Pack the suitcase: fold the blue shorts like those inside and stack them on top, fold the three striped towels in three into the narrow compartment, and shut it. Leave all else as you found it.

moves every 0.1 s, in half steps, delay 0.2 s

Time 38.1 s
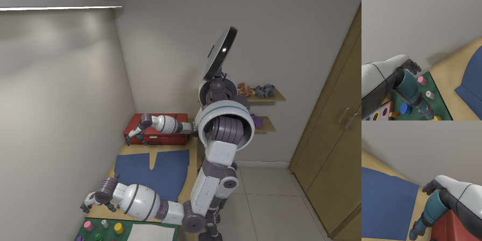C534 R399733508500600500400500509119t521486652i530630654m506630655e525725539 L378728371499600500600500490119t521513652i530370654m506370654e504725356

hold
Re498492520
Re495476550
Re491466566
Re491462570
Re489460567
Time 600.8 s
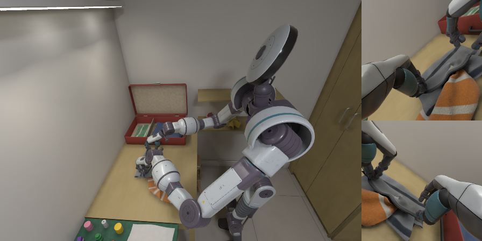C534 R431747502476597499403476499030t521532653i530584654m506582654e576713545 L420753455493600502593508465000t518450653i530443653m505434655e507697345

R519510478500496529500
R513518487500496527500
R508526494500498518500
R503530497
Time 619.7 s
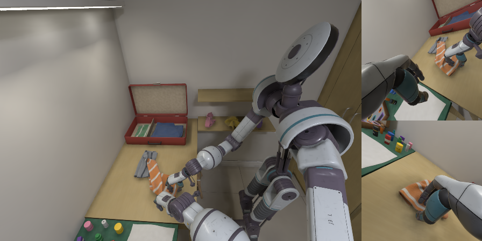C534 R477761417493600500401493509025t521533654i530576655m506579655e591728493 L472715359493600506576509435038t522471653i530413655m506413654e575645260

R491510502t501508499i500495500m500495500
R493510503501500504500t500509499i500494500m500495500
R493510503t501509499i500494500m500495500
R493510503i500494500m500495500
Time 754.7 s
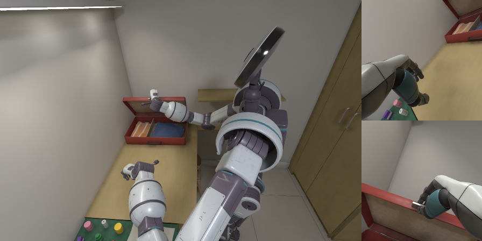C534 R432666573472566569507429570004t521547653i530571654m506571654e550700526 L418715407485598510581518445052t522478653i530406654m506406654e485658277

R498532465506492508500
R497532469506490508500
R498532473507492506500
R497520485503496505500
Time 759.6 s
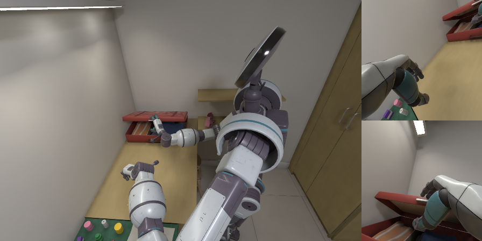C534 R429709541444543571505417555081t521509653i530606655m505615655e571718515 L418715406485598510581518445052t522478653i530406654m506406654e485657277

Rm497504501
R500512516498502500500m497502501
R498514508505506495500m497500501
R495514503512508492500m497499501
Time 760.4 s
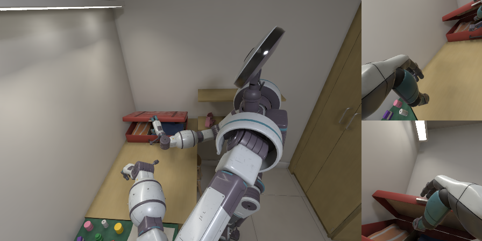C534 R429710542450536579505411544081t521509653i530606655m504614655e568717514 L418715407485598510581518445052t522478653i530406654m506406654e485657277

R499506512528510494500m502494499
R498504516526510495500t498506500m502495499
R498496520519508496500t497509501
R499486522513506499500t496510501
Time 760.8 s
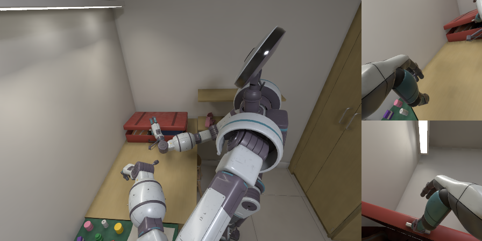C534 R429711541460520589502403523085t524503653i530606655m505609655e562716512 L418715406485598510581518445052t522478653i530406654m506406654e485657277

R500480527508504500500t496511501m500499500
R500478529t495510500e495486521
R501478531504502501500t494510500e497486524
R501484531
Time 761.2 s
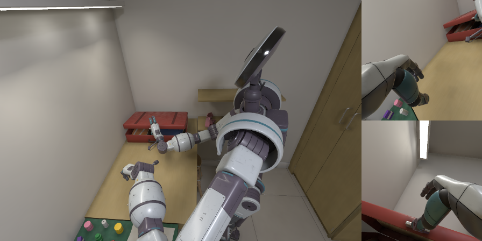C534 R429708541462517591501402518080t524507653i530606655m506607654e562715513 L418715406485598510581518445052t522478653i530406654m506406654e485657277

R500496527t494506500
Rt493503500
hold
Rt493500500
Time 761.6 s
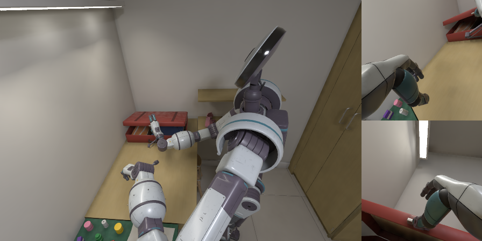C534 R429704542462517591502402519072t524514653i530606655m506607654e562714515 L418715406485598510581518445052t522478653i530406654m506406654e485657277

Rt492499500
Rt492498500
R501506523t492498500
R502510519t492497500
R501516515t491497500
R500522510
R500526508t491498499
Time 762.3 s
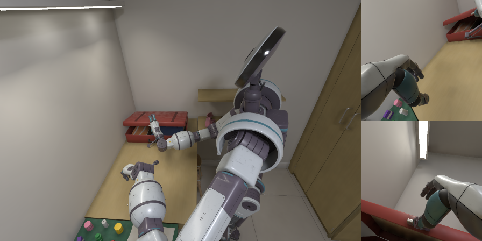C534 R428704542462517591502402519075t523511654i530606655m506607654e561714514 L418715406485598510581518445052t522478653i530406654m506406654e485657277

R502530509
R502532509502502498500
R502534511500502498500t492502499
R504534511498502500500
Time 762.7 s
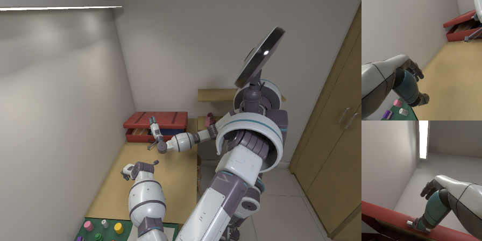C534 R428710540462516591502402519079t521507653i530606655m506607654e560716512 L418715406485598510581518445052t522478653i530406654m506406654e485657277

R503532513496502499500t493504499
R503532515496502499500t493505499
R503532515494502499500
R503530515494502499500t493506500
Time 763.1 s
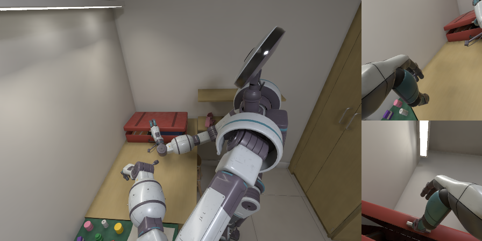C534 R428716540462520590503403523080t521506653i530606655m506607654e560717509 L418715406485598510581518445052t522478653i530406654m506406654e485657277

R505528515494502499500t493506500
R505528515494502499500t493507500
R504524517494502499500t493508500
R504520517494500501500t493509500
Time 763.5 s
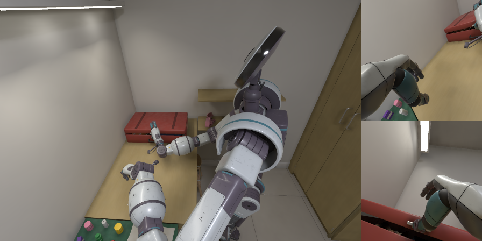C534 R428722540462525589503404529080t521506653i530606655m506607654e560718507 L418715406485598510581518445052t522478653i530406654m506406654e485657277

R505518515496500499500t494509500
R503518515496502499500t494509500
R503514515498502500500t494509500
R503512513500502498500
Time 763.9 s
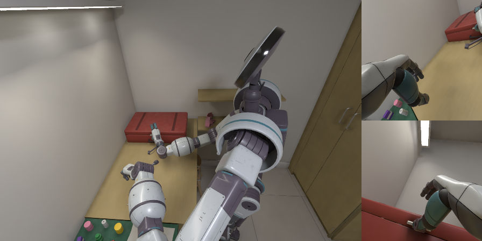C534 R428727540462531587504406535078t521508653i530606655m506607654e560719504 L418715406485598510581518445052t522478653i530406654m506406654e485657277

hold
hold
Rt494502500
Rt494501500
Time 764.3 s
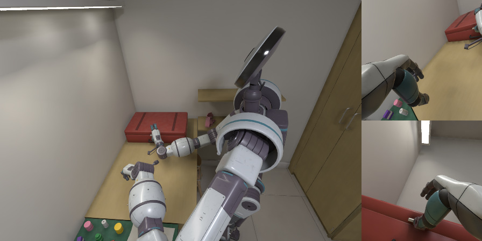C534 R428729540462533586504407537073t521513653i530606655m506607654e560719504 L418715406485598510581518445052t522478653i530406654m506406654e485657277

R504504509t494498500i500502500m500502500 L500498502t500503500i500497500m500497500
R501504496t494493500i500506500m500505500 L502494502t500507500i500494500m500494500
R499500475500500500500t494488499i500509500m500509500e498502498 L502490500t500510500i500491500m500491500
R500488455493494503500t496483499i500510500m500510500e506506493 L504492499t500511500i500489500m500489500
R503476441488490506500t503485499i500510500m500511500e515510489 L505494495t500511500i500489500m500489500
R509464434486490507500t506488500i500507501m500511500e521512488 L506492493t500511500i500489500m500489500
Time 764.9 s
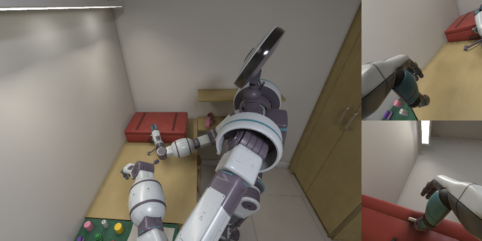C534 R428729538462533586504407537084t516507653i530612655m506611654e560720503 L419714407485598510581518445063t522484653i530400654m506400654e485657277

R513464433482488508500t506491499i500506500m500511500 L508494494t500512500i500489500m500489500
R512460435481486512500t503493499i500505500m500508500 L507494497t500512500i500490500m500489500
R514458438480486514500t501496499i500507498m500505500 L507492497t500511500i500493501m500489500
R516460438479486514500 L507494497500500500500t500510499i500490500m500489500
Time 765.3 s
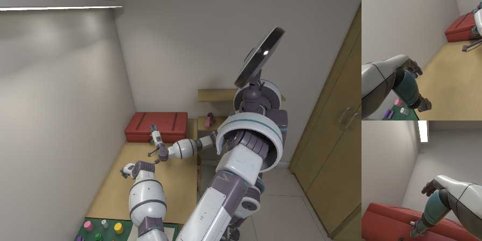C534 R429721522452541577505413550116t521489653i530623655m506627655e566723500 L420712405485598510581518445095t521500653i530384654m506384655e486655275

R518458438479484514500 L507494495t500508498i500491499m500491500
R520456439478484516500e523510491 L508492494m500494500
R521458443478486516500e520508492 L507492495i500498499
R519460451480488514500 L507494497
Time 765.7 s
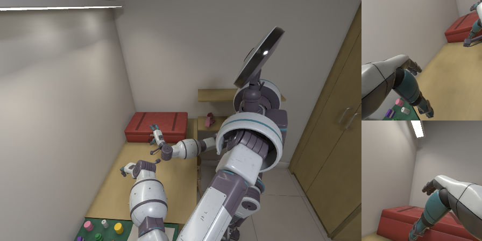C534 R432713509441547565507422562119t521486652i530630653m506630655e570726497 L421711405485598510581518445118t521511653i530372654m506372655e486654275

R517470461485488511500 L505496497
R514478472490492508500 L503498497
R509484486493496505500 L502498498
R503494495
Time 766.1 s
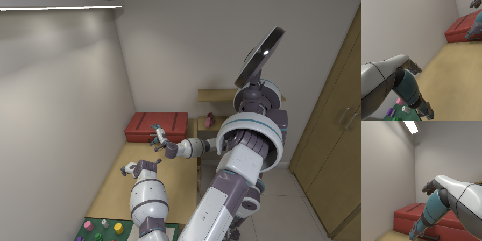C534 R436704497429549551508434575119t521486652i530630653m506630655e575728495 L423709404485598510581518445119t521514652i530375655m506370655e487652273

hold
hold
hold
hold
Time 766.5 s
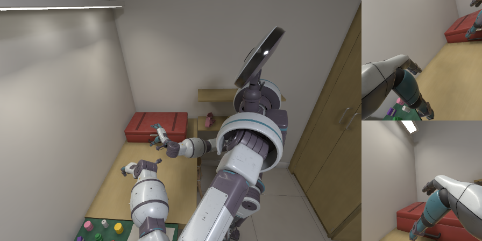C534 R437703495428549549508436576119t521486652i530630653m506630655e575728494 L423709404485598510581518445119t521514652i530375655m506370655e487652273

hold
hold
hold
hold
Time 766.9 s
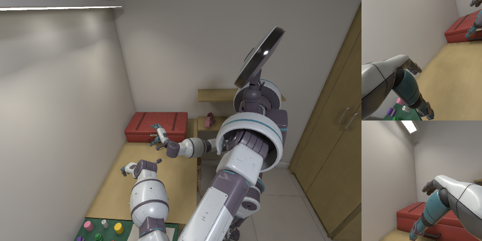C534 R437703495428549549508436576119t521486652i530630653m506630655e575728494 L423709404485598510581518445119t521514652i530375655m506370655e487652273

hold
hold
hold
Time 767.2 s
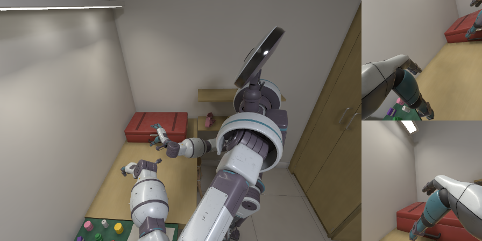C534 R437703496428549549508436576119t521486652i530630653m506630655e575728494 L423709404485598510581518445119t521514652i530375655m506370655e487652273

hold
hold
hold
hold
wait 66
done
